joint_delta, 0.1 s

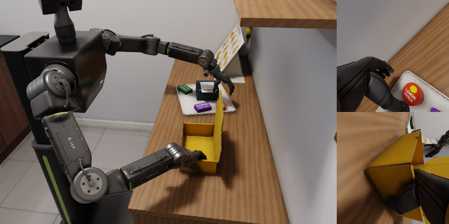R joints 33 39 -55 95 58 -40 -59, 537 -105 18, 54 -2 -84, 4 100 0, 5, tips 10 29 104, 17 47 104, 4 47 105, -10 48 102, -23 48 92. L joints 60 54 -66 74 62 -48 19, 635 367 105, 0 0 -100, -100 6 0, 71, tips 13 2 104, 18 -82 105, 4 -81 105, -10 -81 102, -23 -82 89. Torso joints 752. Base. Camera 526 -858 801, -12 82 -56, 99 13 -2

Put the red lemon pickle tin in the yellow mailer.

R498501500500500505497495t502513495i500495498m499496498r500499500l500500500 L487490497482496519496500t500500500i500500500m500500500r500501500l500500500 B500500500
